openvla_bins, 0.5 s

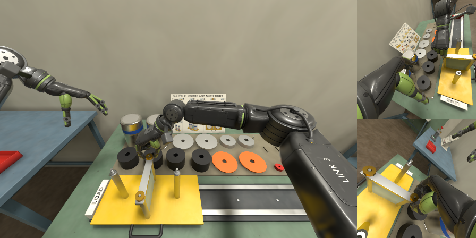R -117 145 476, -1 84 55, -100 -1 0, 18, tips 12 24 124, 19 69 126, 6 44 70, -10 42 62, -22 41 56. L -334 -5 437, 15 91 40, -77 36 -53, 96, tips 15 12 123, 21 -106 124, 4 -106 125, -13 -107 122, -28 -104 102. Base. Head 0 34. Camera 617, 0 -82 -57

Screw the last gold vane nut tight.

128 128 128 128 128 128 0 130 142 127 128 113 125 128 128 128 128 128 128 128 128 128 128 128 128 128 128 128 255 128 128 128 128 128 128 128 128 128 128 128 128 128 128 128 128 128 128 128 128
